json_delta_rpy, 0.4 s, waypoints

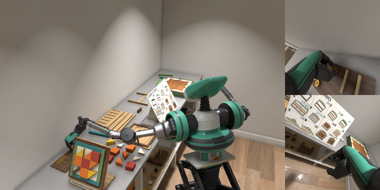R 531 -248 164, -1 0 -100, 82 58 0, 14, tips 15 26 125, 15 67 126, 7 43 74, -10 40 66, -22 39 59. L 386 849 37, 0 0 -100, 5 -100 0, 1, tips 15 -36 124, 16 -60 126, 6 -44 64, -10 -41 57, -21 -41 51. Base. Camera -1050 807 1089, 85 -29 -43, -32 -95 0

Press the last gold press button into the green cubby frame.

{"right": {"position": {"x": -0.5, "y": -60.1, "z": 65.1}, "thumb": {"thumb_x": -0.1, "thumb_y": 0.2, "thumb_z": 0.0}, "index": {"index_x": -0.4, "index_y": 0.3, "index_z": -0.1}, "middle": {"middle_x": -0.1, "middle_y": 0.3, "middle_z": 0.0}, "ring": {"ring_x": 0.0, "ring_y": 0.1, "ring_z": 0.1}, "little": {"little_x": 0.4, "little_y": 0.5, "little_z": -0.4}}, "left": {"position": {"x": 11.6, "y": -49.9, "z": 63.4}, "rotation": {"roll": 0.1, "pitch": 0.4, "yaw": -7.2}, "grip": 0.00, "thumb": {"thumb_x": 0.9, "thumb_y": -11.6, "thumb_z": -3.4}, "index": {"index_x": 1.6, "index_y": 12.2, "index_z": -4.1}, "middle": {"middle_x": 0.0, "middle_y": -1.0, "middle_z": -2.0}, "ring": {"ring_x": -1.0, "ring_y": -2.4, "ring_z": -1.4}, "little": {"little_x": -0.1, "little_y": -1.2, "little_z": -0.2}}}
